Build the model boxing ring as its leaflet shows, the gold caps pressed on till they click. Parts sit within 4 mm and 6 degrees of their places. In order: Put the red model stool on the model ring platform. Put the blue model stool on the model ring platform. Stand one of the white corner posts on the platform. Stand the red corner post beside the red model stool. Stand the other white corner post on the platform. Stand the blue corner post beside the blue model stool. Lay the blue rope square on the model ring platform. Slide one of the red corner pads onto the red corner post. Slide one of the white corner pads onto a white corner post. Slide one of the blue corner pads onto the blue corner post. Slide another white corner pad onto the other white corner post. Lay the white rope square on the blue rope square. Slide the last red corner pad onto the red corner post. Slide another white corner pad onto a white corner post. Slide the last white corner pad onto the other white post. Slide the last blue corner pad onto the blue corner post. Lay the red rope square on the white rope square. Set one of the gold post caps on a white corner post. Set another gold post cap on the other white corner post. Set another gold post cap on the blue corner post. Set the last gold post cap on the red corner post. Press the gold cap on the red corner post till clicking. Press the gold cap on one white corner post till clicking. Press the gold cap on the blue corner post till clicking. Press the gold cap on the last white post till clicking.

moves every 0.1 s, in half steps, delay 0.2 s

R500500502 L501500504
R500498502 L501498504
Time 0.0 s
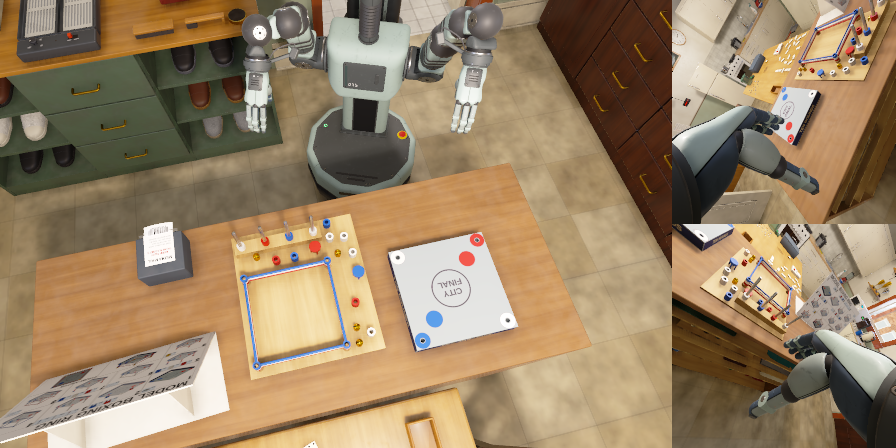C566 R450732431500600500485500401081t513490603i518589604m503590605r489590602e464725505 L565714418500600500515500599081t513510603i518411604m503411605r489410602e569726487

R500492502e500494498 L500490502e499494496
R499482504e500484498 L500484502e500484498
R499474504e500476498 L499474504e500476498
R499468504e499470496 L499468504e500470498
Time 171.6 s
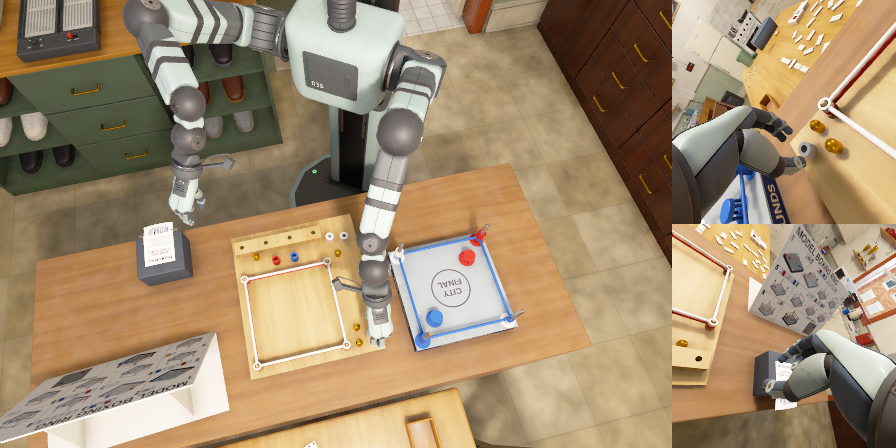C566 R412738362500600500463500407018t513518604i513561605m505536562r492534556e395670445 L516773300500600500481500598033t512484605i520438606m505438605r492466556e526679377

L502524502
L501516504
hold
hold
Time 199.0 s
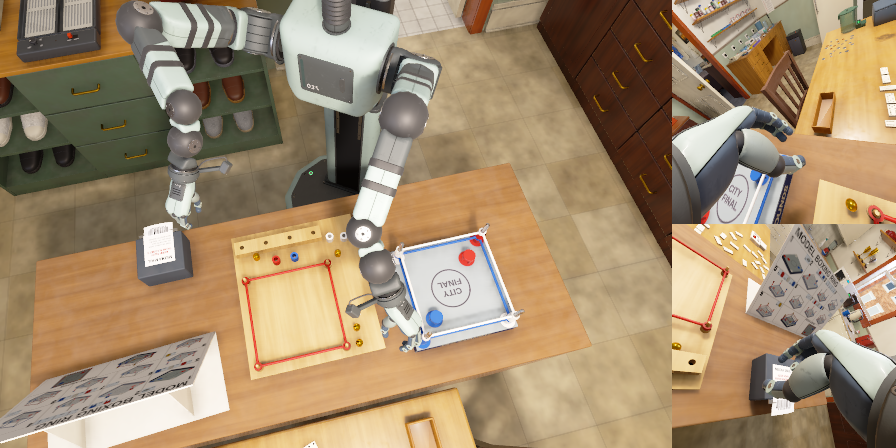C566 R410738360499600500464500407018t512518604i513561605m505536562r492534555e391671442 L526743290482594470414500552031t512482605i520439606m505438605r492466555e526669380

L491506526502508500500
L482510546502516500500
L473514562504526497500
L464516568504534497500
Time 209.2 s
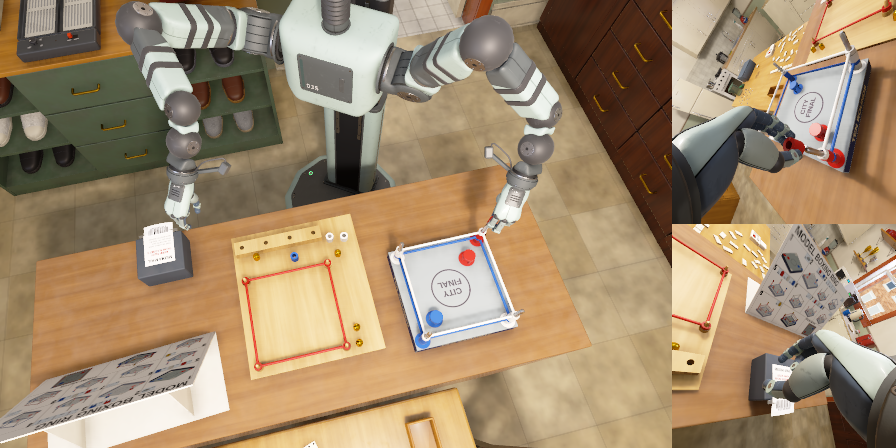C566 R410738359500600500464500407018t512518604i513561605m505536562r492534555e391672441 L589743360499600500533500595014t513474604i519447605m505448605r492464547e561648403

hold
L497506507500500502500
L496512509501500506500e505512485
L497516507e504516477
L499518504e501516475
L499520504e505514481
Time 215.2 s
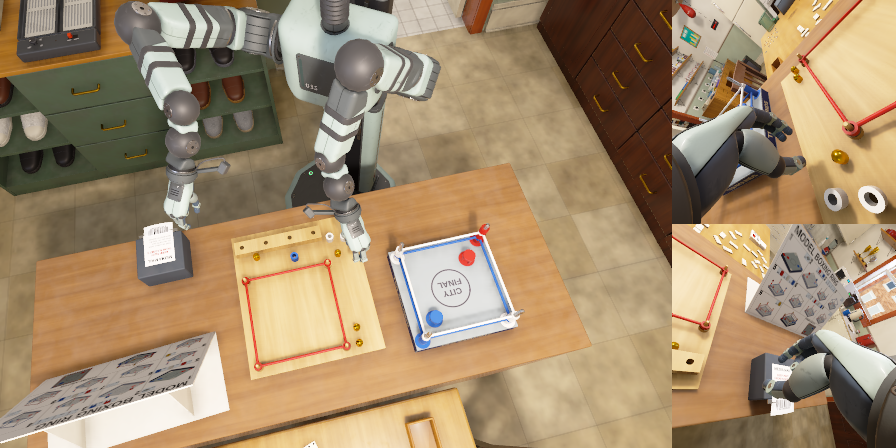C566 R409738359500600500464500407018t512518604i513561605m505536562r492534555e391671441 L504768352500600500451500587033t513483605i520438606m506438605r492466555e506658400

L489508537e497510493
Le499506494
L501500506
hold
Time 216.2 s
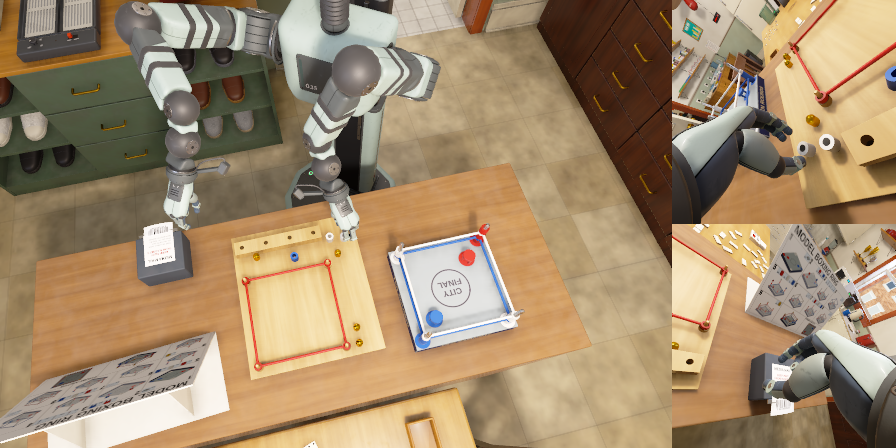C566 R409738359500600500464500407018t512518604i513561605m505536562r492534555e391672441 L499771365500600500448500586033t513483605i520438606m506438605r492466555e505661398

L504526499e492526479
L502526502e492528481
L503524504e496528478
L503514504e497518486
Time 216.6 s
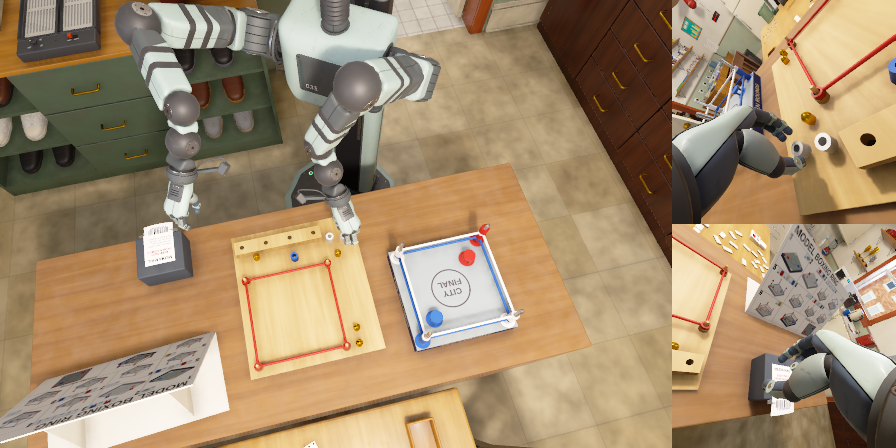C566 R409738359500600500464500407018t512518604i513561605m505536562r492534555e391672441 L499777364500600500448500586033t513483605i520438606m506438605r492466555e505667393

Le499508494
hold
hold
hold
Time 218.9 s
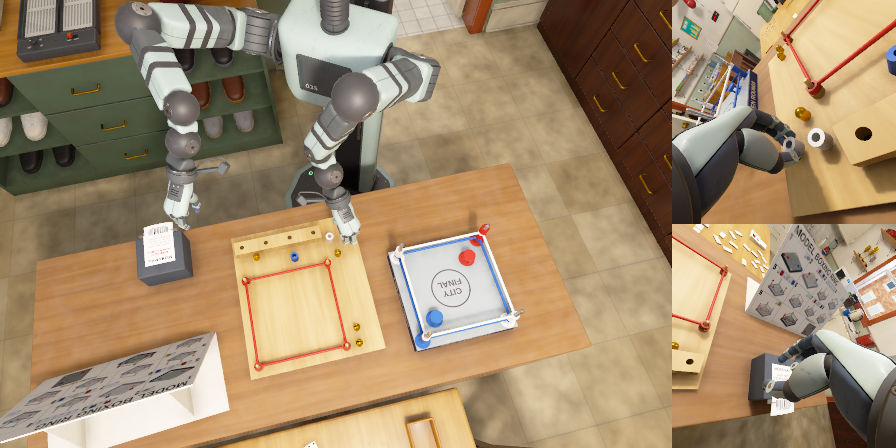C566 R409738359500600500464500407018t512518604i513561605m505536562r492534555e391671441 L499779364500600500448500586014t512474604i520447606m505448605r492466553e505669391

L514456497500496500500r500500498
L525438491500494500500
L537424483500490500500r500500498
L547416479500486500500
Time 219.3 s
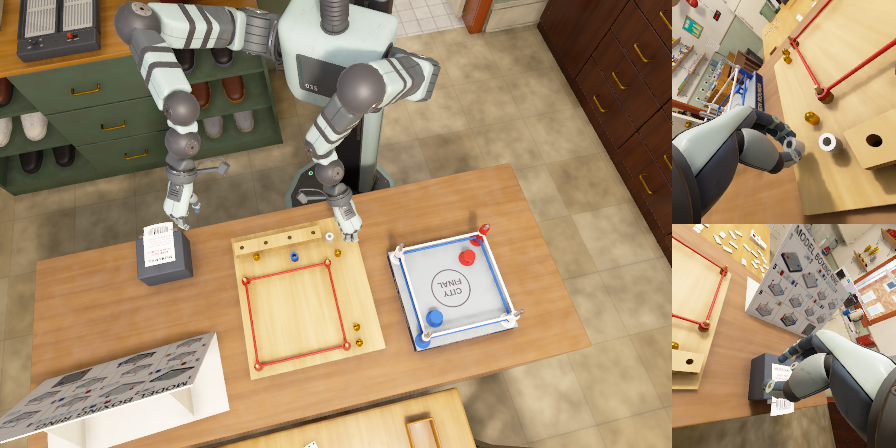C566 R409738359500600500464500407018t512518604i513561605m505536562r492534555e391671441 L501773364500600500447500585014t512474604i520448606m506448605r492466550e508665392

L551410478500484500500
L551410478500482500500r500499498
L551410478500480500500
L549414479500478500500
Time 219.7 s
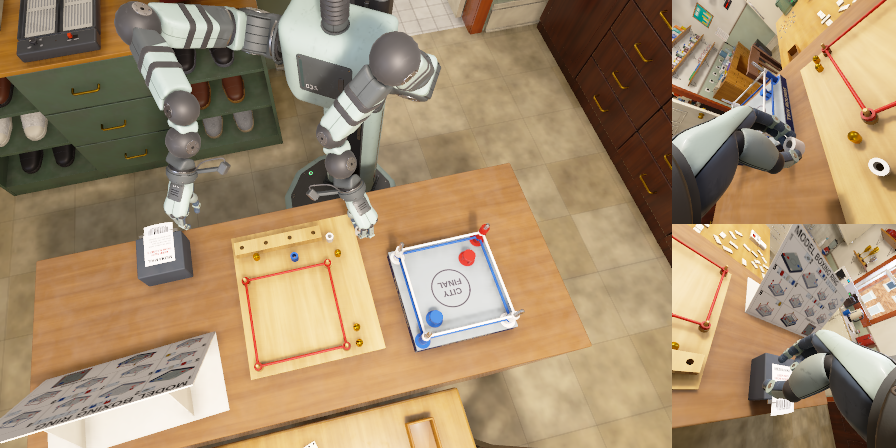C566 R409738359500600500464500407018t512518604i513561605m505536562r492534555e391672441 L512753359500600500437500578014t512474604i520448606m506448605r492466548e526649400

L549428479500478498500
L550448476500478498500i498508497r500499500
L556472475500478500500e529500492
L558494475500478500500e526508479
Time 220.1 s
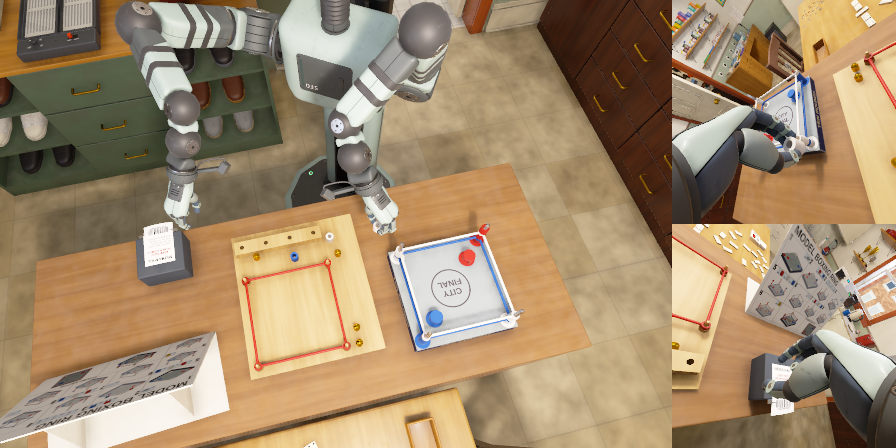C566 R409738359500600500464500407018t512518604i513561605m505536562r492534555e391672441 L520739355500600500427500568014t512474604i520448606m506448605r492465547e534644406

L554518475500482500500
L545534479500488500500
L530534488500492500500
L518526497
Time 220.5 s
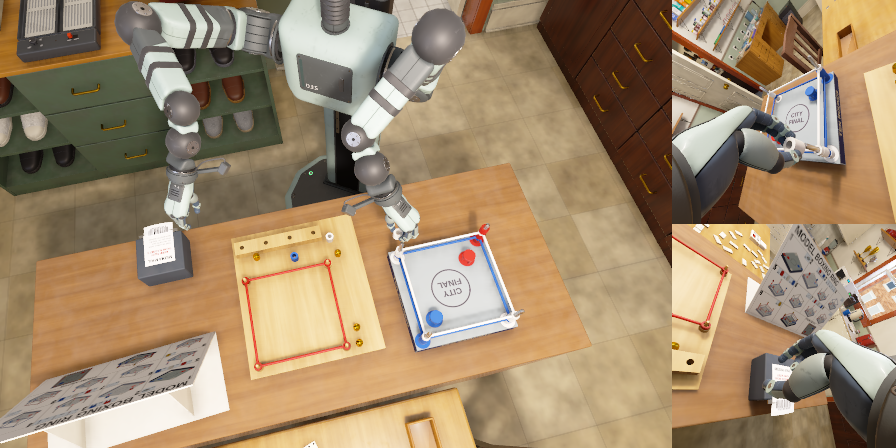C566 R410738359500600500464500407018t512518604i513561605m505536562r492534555e391672441 L532739349499600500418499558014t512474604i520448606m506448605r492464547e540645404

L508512500
hold
hold
hold
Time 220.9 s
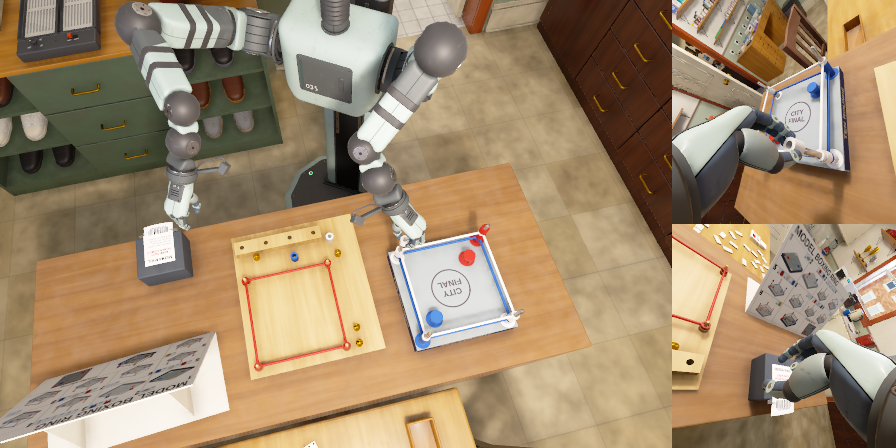C566 R409738359500600500464500407018t512518604i513561605m505536562r492534555e391671441 L535743348500600500417499555014t512474604i519448606m506448605r492464547e541648399

L498502502496500499500
L499504504494500499500
L499506506494500499500
L499508506494500499500
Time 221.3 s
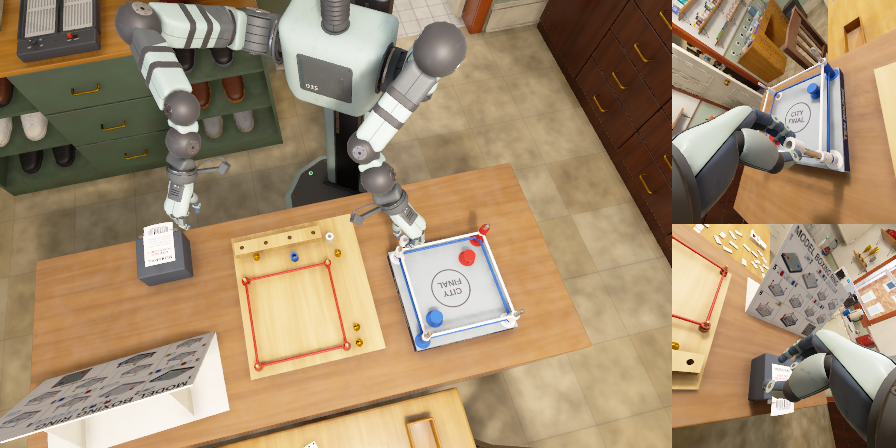C566 R410738359500600500464500407018t512518604i513561605m505536562r492534555e391671441 L535744348500600498417501555014t512474604i519448606m506448605r492464547e541648399

L499512504
L500514502498500500500
L502518502
L503522504
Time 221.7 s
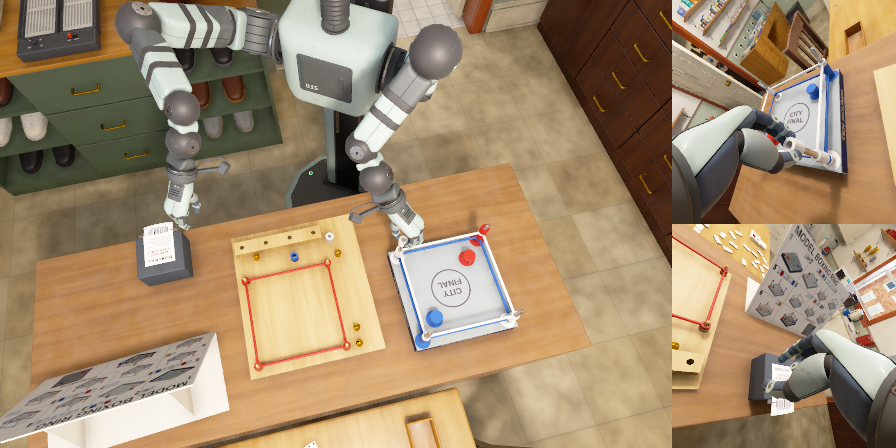C566 R409738359500600500464500407018t512518604i513561605m505536562r492534555e391671441 L534746348500600495417503555014t512474604i519448606m506448605r492464547e539649398

L501526504
L500530502
L502532502
L502530502
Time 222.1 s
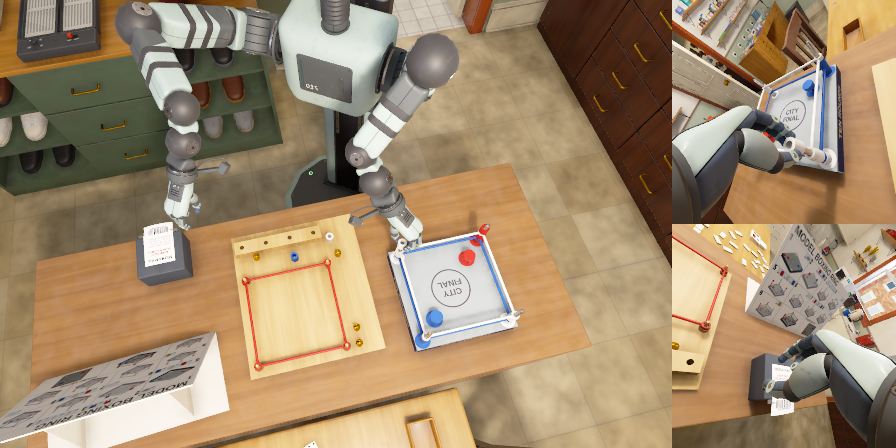C566 R410738359500600500464500407018t512518604i513561605m505536562r492534555e391671441 L534752348500600495417503555014t512474604i519448606m506448605r492464547e537651394

L500522502
L500514502
hold
hold
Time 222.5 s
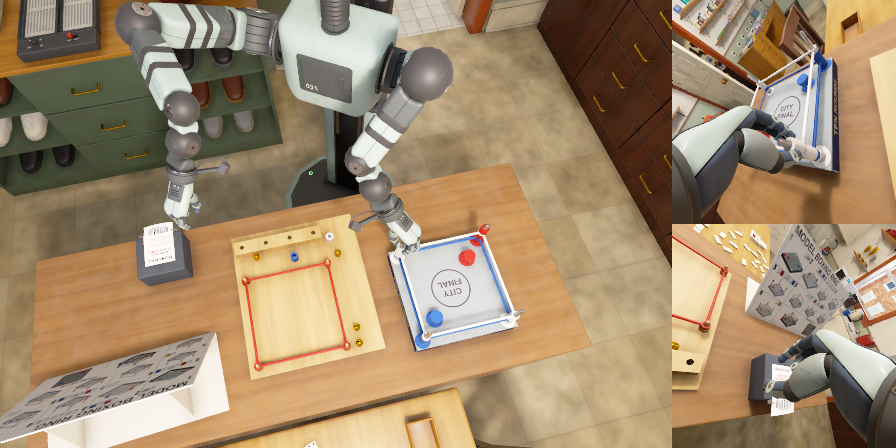C566 R409738359500600500464500407018t512518604i513561605m505536562r492534555e391671441 L534757348500600495417503555014t512474604i519448606m506448605r492464547e536654391

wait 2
L500502502t502494499i500504499m500501500
Lt501500500i500500501m500501500
Lt500501500i500499500m500499500
hold
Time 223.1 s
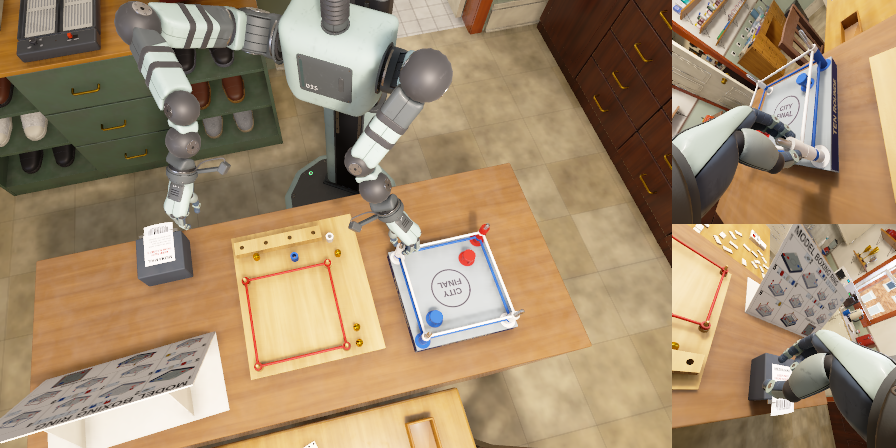C566 R409738359500600500464500407018t512518604i513561605m505536562r492534555e391671441 L534757348500600495417503555015t513475604i520447606m506448605r492464547e535654391

Lt500501500i500499499m500498500
L502498502t500501500m500498500
Lt500505500i499494500m500494500
L502494502t500508500i500492500m500492500r500501504
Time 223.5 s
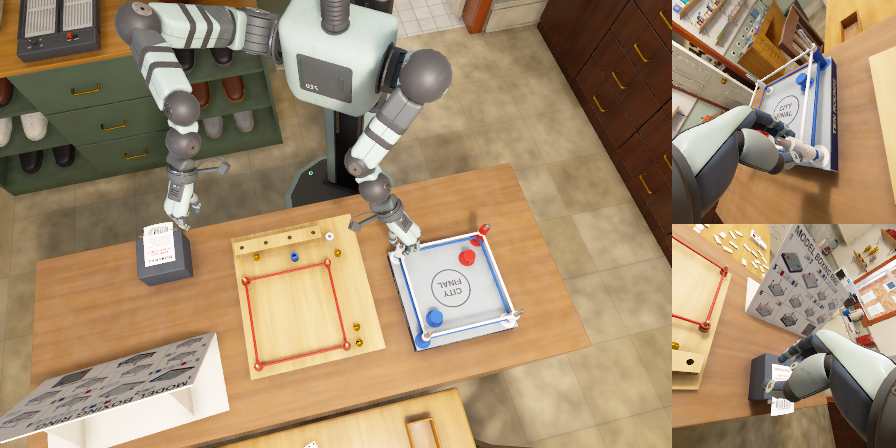C566 R409738359500600500464500407018t512518604i513561605m505536562r492534555e391671441 L534758348500600495417503555017t513476604i520446606m506447605r492464547e535655391

L500484502t500507500r500502505
L500472502t500504500r500502506
L496452503r500501505
L490436502500504500500
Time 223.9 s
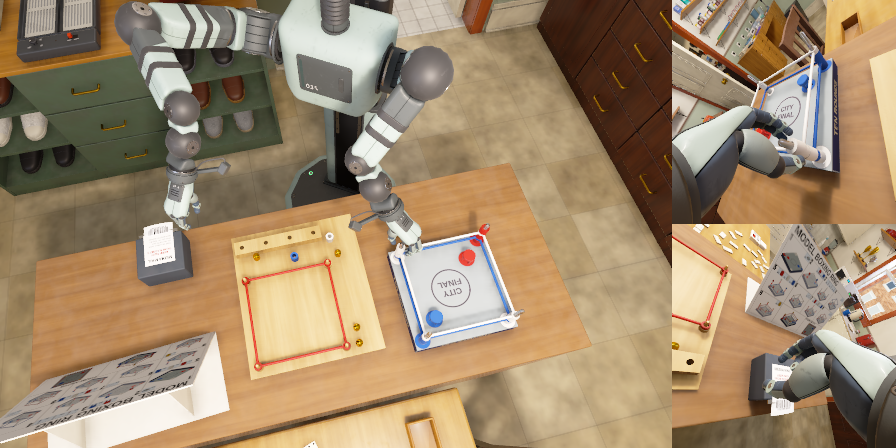C566 R409738359500600500464500407018t512518604i513561605m505536562r492534555e391671441 L534755348500600495417503555032t512483604i520438606m506439605r492466552e536653393

L476436503500512500500
L462448503500520500500
L450466503500528500500
L446484504502534500500
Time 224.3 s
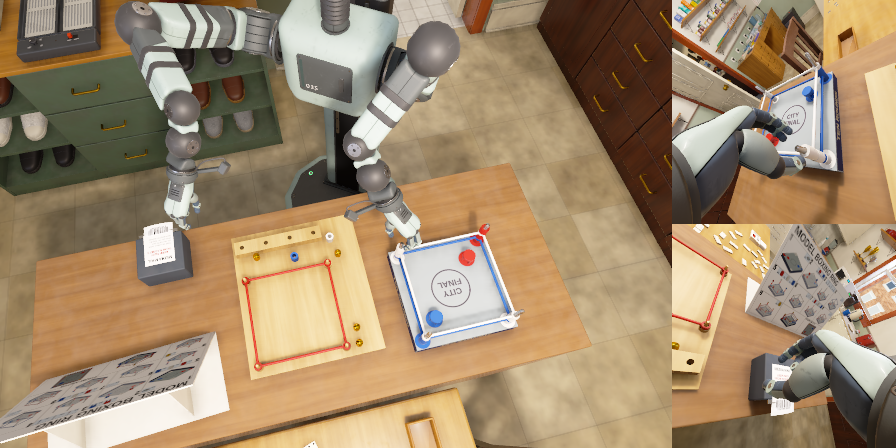C566 R410738359500600500464500407018t512518604i513561605m505536562r492534555e391671441 L530742348500600495421503562033t512484604i520438606m506438605r492466555e538647401

L448504506502538500500
L453516509502538500500
L458526512502538500500
L459534512502538502500e496514478
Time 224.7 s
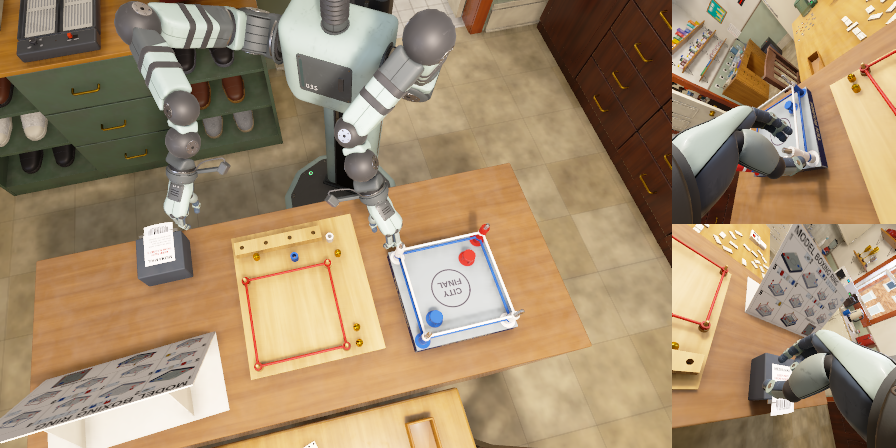C566 R409738359500600500464500407018t512518604i513561605m505536562r492534555e391671441 L520742349499600496437503578033t512484604i520438606m506438605r492466555e536645404

L462538513500538500500e495516474
L462536513500538500500
L463536517502540500500
L463536519502538500500
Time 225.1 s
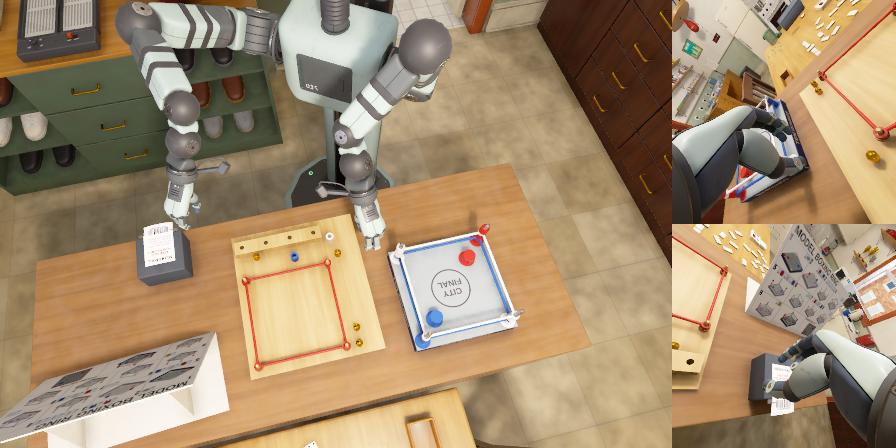C566 R409738359500600500464500407018t512518604i513561605m505536562r492534555e391672441 L510750351499600498465502594033t512484604i520438606m506438605r492466555e534648399

L463538521500538500500
L461540522500538500500
L458542526502538500500
L457542529502538500500
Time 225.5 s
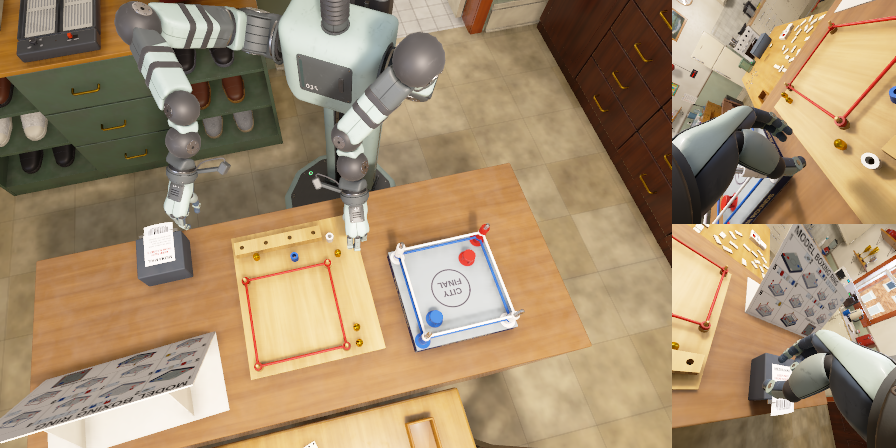C566 R409738359500600500464500407018t512518604i513561605m505536562r492534555e391672441 L503757355499600499489501599033t512484604i520438606m506438605r492466555e532651396

L457544533500536500500
L462544534500530500500
L469534528500522500500
L479522520500512500500
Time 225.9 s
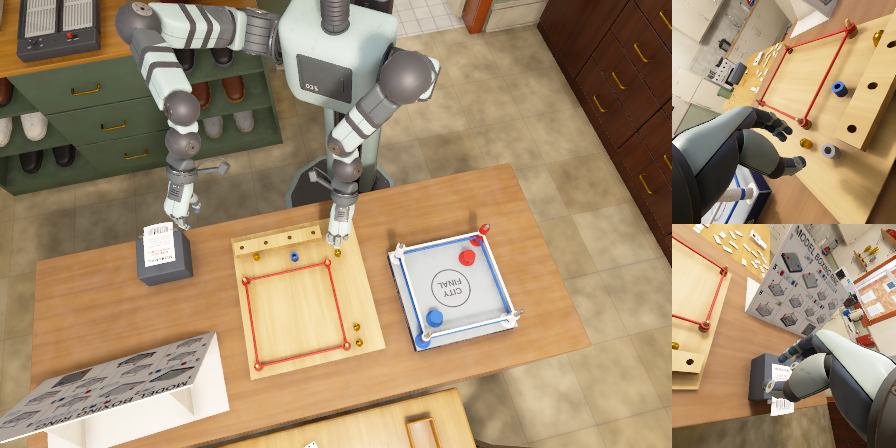C566 R409738359500600500464500407018t512518604i513561605m505536562r492534555e391672441 L493768361500600500518500598033t512484604i520438606m506438605r492466555e525658390

L490510512
L499502504500502500500
hold
hold
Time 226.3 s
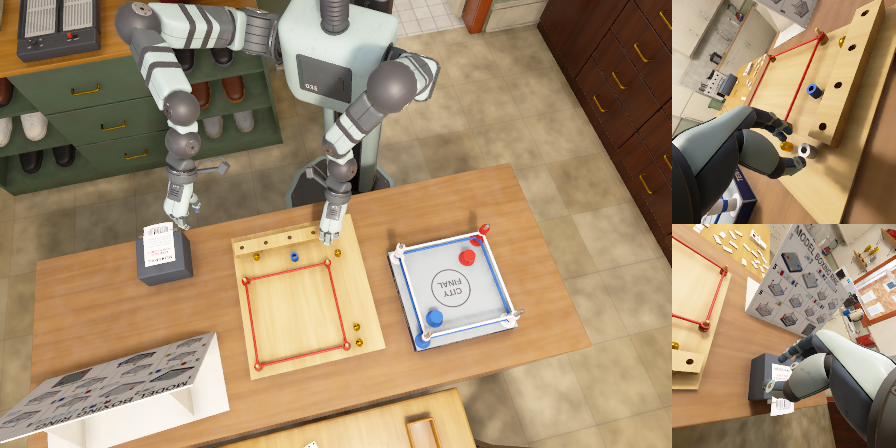C566 R409738359500600500464500407018t512518604i513561605m505536562r492534555e391672441 L489771364500600500523500597033t512484604i520438606m506438605r492466555e521660389

L504506501
L504516501
L502530502500500502500
L502536502
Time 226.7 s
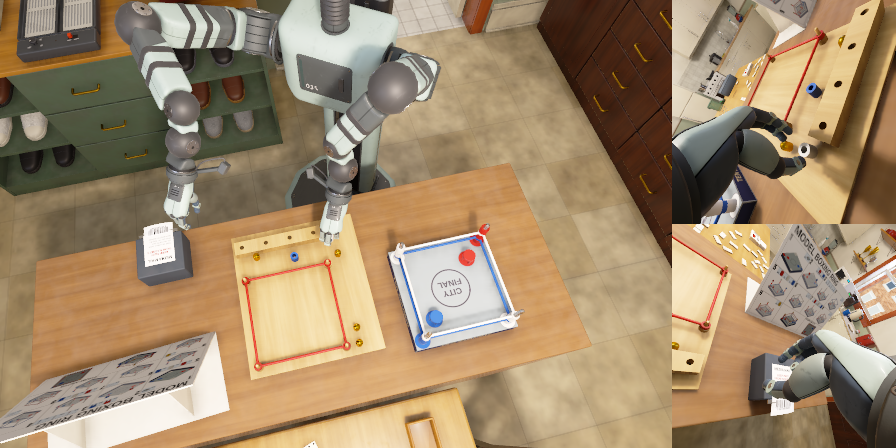C566 R409738359500600500464500407018t512518604i513561605m505536562r492534555e391672441 L490772364500600500524500597033t512484604i520438606m506438605r492466555e521660389

L502532502
L502522500
L502510502
hold
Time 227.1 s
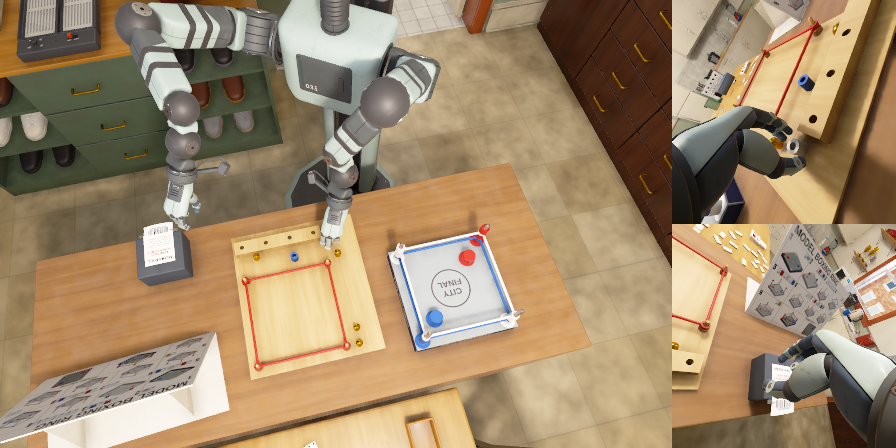C566 R409738359500600500464500407018t512518604i513561605m505536562r492534555e391672441 L490779364500600500524500597033t512484604i520438606m506438605r492466555e518667385

L503500504
hold
Lt500498500i500503500m500502500
L500500502t500494500i500506500m500505500
Lt500491500i500509500m500508500
